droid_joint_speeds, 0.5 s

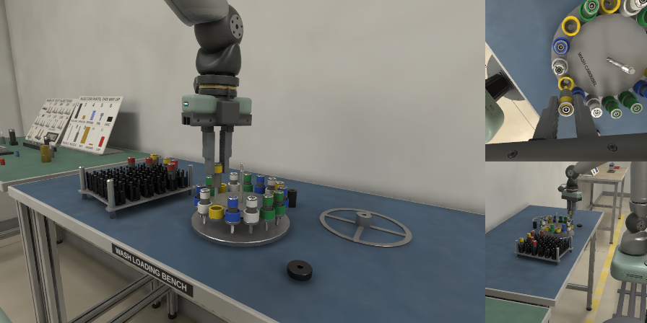R joints -29 -1 -32 120 0 61 -70, 406 -19 140, 0 1 -100, 92 -40 0, 18. Torso joints 436. Camera 63 -293 243, 82 53 -21, 55 -84 3

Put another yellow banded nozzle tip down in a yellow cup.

[0.01, 0.04, 0.00, 0.03, 0.02, -0.06, -0.02, 1.00, 0.000]
